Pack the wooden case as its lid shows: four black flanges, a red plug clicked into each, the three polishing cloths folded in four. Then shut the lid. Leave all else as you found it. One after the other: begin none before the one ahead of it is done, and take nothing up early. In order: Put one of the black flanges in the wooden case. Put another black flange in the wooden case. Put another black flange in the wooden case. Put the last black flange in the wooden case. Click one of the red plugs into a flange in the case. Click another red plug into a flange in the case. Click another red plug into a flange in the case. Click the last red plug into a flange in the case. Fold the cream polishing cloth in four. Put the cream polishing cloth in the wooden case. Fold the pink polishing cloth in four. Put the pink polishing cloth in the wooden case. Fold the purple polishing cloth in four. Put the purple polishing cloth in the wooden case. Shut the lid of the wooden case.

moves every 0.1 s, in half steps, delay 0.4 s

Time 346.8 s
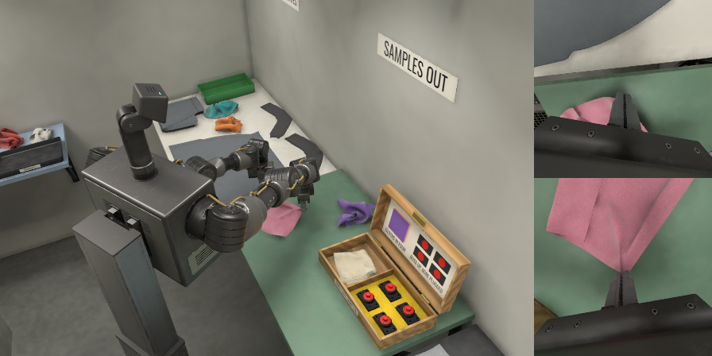C538 R507830618499600501497499600002e490741554 L466831657500600499600500503002e414760603

R503502496
R504504499498502498500
hold
hold
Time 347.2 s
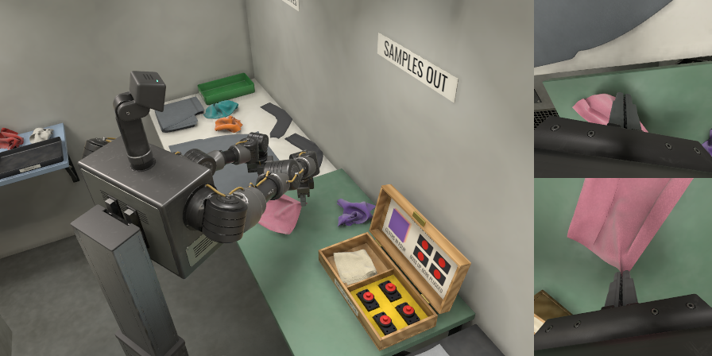C538 R507824618499600501497499600002e490736553 L466824657500600499600500503002e414752604

R505492497502500498500e509500495 L496494499504498499500
R507486495505500497500e516510488 L498488498505498497500
R510476491509500495500e529530472 L499480492508498491500
R508468487513498494500e540548456 L502468486510498488500
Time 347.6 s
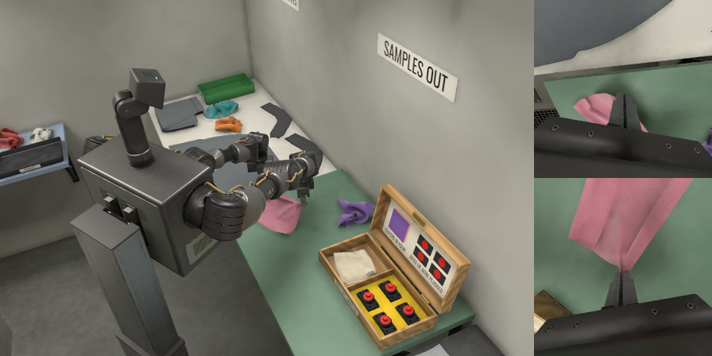C538 R507825618500600501497499600002e490736554 L466825657500600499600500503002e414752604

R509458481518498491500e546560441 L504456476513496484500
R510448477522498489500 L507444473515496480500
R512440476526498490500 L505440468518496477500
R516436478526498488500e538542441 L508438467518496475500
